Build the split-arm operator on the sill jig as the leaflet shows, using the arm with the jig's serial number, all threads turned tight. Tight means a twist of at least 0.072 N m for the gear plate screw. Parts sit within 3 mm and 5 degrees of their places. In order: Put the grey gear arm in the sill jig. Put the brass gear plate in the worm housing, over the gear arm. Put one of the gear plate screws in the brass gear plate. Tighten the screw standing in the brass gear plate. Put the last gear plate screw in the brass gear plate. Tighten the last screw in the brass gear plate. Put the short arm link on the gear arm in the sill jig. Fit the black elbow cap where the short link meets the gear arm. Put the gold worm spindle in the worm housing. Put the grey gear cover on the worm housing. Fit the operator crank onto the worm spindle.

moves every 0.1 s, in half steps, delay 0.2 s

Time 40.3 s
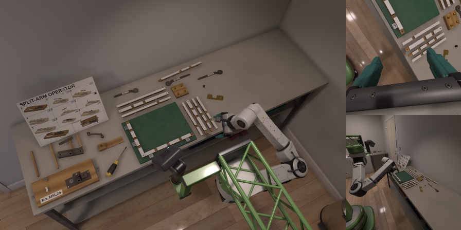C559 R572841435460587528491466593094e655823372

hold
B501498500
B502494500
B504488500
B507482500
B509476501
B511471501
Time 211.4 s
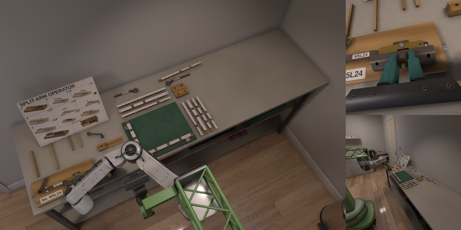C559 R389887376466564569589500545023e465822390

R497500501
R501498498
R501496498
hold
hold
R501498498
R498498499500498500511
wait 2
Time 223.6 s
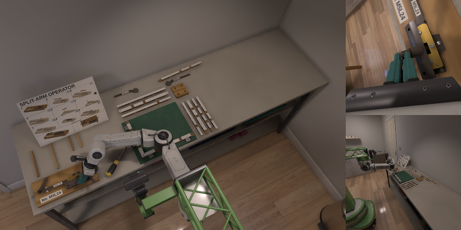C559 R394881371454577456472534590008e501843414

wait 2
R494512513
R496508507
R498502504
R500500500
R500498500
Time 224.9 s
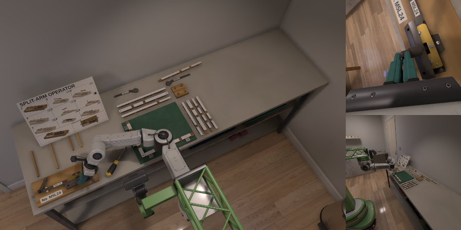C559 R394881371453578458473532591008e501841414

R494512513
R492516516
R490518520
hold
R488520519
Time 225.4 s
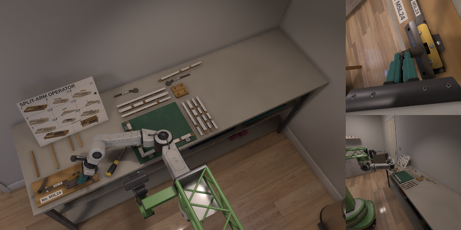C559 R394881371454577456472535590008e501843414

hold
hold
R493514514
R496508509
R498504504
R500500500
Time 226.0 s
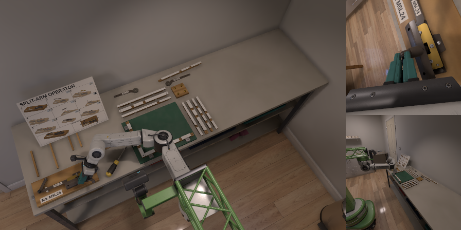C559 R394881371454577456473534590008e501842414

R500498500
hold
hold
hold
R499500502500500500510
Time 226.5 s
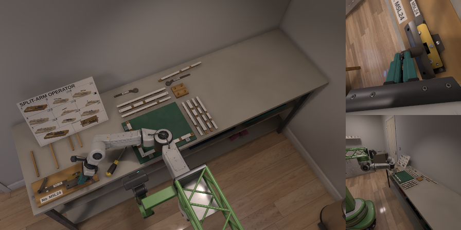C559 R394881371453578458473532591008e501841414

R499500502500500500506
hold
R500500500
hold
hold
R502498501
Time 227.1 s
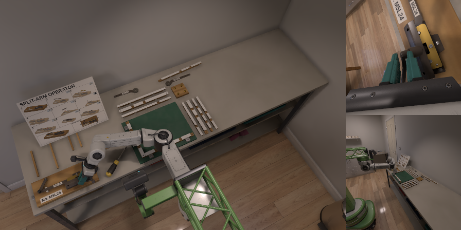C559 R394881371453578458473532591014e501841414

R510484507
R519464516500500500536
R525444521
R527430522
R525418521
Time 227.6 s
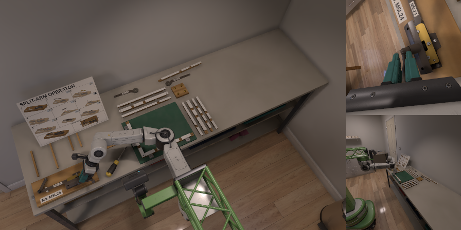C559 R397874374453578459473532591016e505838416

R522418520
R517434515
R513454509
R507474504
hold
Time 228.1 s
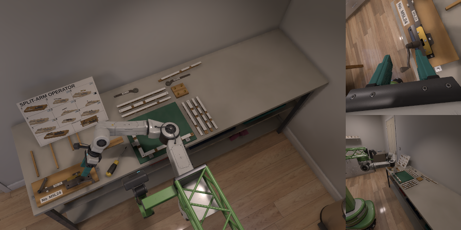C559 R402856379453578459473532591050e509828418

hold
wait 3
R500502500
hold
hold
hold
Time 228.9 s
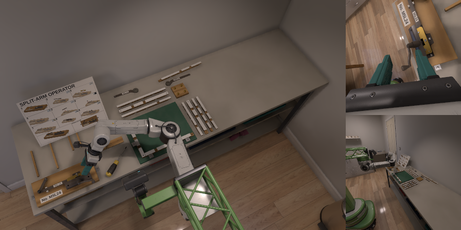C559 R402855379453578458473532591050e509828418

hold
hold
hold
hold
hold
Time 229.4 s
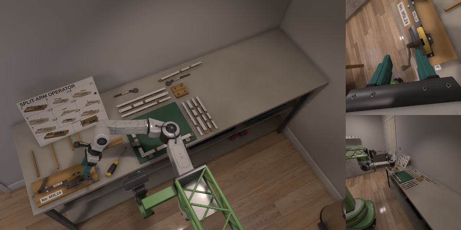C559 R402855379453578458473532591050e509828418

hold
hold
hold
hold
hold
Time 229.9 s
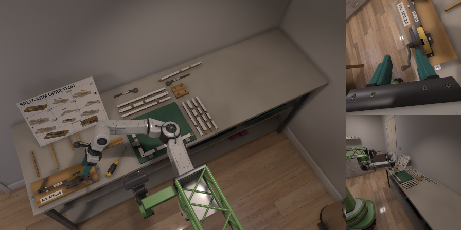C559 R402855379453578458473532591050e509828418

done
